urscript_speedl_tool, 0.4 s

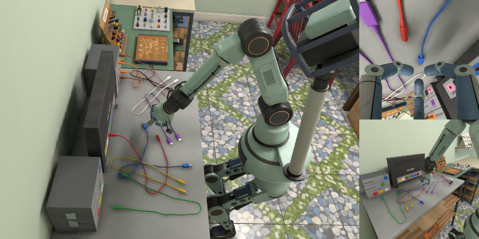R -22 1062 968, -43 87 24, -88 -46 11, 22, tips 0 -19 132, 16 9 132, -17 9 132. Base. Camera 1123, 7 73 68, 100 -9 0

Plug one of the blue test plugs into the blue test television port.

speedl(in_tool([0.000, 0.003, -0.005, 0.10, 0.25, 0.67]), a=5)
rq_move(215)
set_thumb([0.000, 0.000, 0.000])
set_index([0.000, 0.000, 0.000])
set_middle([0.000, 0.000, 0.000])
set_base([0.000, 0.000, 0.000])
